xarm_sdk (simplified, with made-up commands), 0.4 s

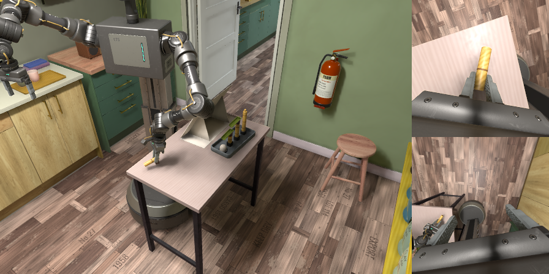R 578 -308 516, 0 0 -100, 0 -100 0, 110. L 350 177 58, 15 -17 -97, -76 -65 0, 23. Base. Camera 1464 804 1134, -77 -23 -60, -28 96 -1
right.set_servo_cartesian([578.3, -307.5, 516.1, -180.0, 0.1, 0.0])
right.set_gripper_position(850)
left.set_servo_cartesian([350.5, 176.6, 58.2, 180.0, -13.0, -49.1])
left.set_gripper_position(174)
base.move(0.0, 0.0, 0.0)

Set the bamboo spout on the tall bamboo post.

right.set_servo_cartesian([577.6, -306.8, 516.5, -180.0, 0.0, 0.0])
left.set_servo_cartesian([313.2, 251.0, 113.7, 180.1, -14.1, -45.1])
left.set_gripper_position(0)
